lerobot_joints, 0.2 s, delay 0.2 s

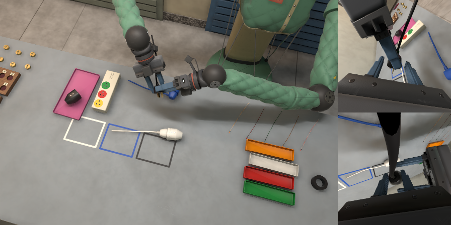R joints 81 85 -71 112 -76 60 17, 716 -498 182, 47 44 -76, -25 90 37, 33. L joints 72 -4 -69 88 -122 44 -59, 721 -484 186, 22 -89 -39, -42 28 -86, 56. Torso joints 558. Camera 1228 -395 1112, -41 -4 -91, -17 98 3
{"right_j1.pos": 80.7, "right_j2.pos": 84.9, "right_j3.pos": -70.9, "right_j4.pos": 112.4, "right_j5.pos": -76.0, "right_j6.pos": 60.3, "right_j7.pos": 16.9, "right_grip.pos": 30, "left_j1.pos": 71.8, "left_j2.pos": -3.5, "left_j3.pos": -68.7, "left_j4.pos": 88.2, "left_j5.pos": -121.8, "left_j6.pos": 44.2, "left_j7.pos": -58.7, "left_grip.pos": 51, "t1.pos": 557.5}

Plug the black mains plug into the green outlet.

{"right_j1.pos": 79.2, "right_j2.pos": 87.2, "right_j3.pos": -70.4, "right_j4.pos": 109.7, "right_j5.pos": -78.5, "right_j6.pos": 65.3, "right_j7.pos": 0.2, "right_grip.pos": 0, "left_j1.pos": 72.1, "left_j2.pos": 0.5, "left_j3.pos": -67.1, "left_j4.pos": 93.9, "left_j5.pos": -121.0, "left_j6.pos": 48.3, "left_j7.pos": -54.2, "left_grip.pos": 57, "t1.pos": 557.6}
